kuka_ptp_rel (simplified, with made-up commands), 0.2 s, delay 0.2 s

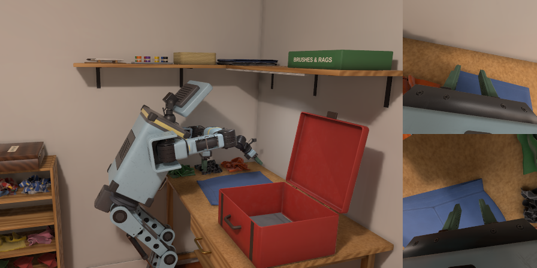R joints 127 -2 -98 101 -84 81 -74, 365 92 104, 0 -1 -100, 7 100 -1, 42. L joints 111 23 -88 61 50 -51 52, 789 190 89, 71 -1 -71, -1 -100 0, 42. Torso joints 369. Base. Camera -241 -1913 767, 27 94 -21, 96 -28 2

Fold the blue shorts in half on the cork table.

R: PTP_REL {A1 -0.01, A2 -0.04, A3 0.00, A4 -0.06, A5 0.01, A6 0.01, A7 -0.03}
SET_base({forward -0.5, left 1.2, turn_left 0.00})
